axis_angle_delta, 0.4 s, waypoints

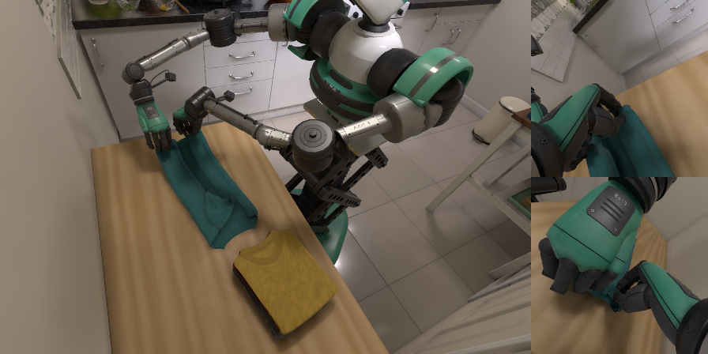R 539 -249 849, -1 4 -100, -3 100 4, 0, tips 15 44 122, 18 59 126, 4 57 125, -13 52 122, -28 54 109. L 436 -260 849, 0 0 -100, -4 100 0, 0, tips 16 -44 121, 18 -61 125, 4 -56 124, -12 -53 121, -28 -55 109. Base. Camera 687 429 1485, -43 -49 -76, -83 55 11

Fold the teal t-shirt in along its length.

right position: 0.0 1.5 2.7; rotation: 1.00 -0.01 -0.01 1.3; thumb: 0.4 2.5 -1.3; index: 0.2 -2.1 -0.8; middle: 0.1 -0.8 -0.4; ring: 0.0 -0.1 0.0; little: 0.1 -0.1 0.0
left position: -0.1 1.5 2.9; rotation: 0.99 0.12 0.00 1.8; thumb: 0.3 -2.3 -1.2; index: 0.1 2.0 -0.8; middle: 0.0 0.6 -0.3; ring: 0.0 0.0 0.0; little: 0.0 0.0 0.0
base: 0.0 0.0 0.0
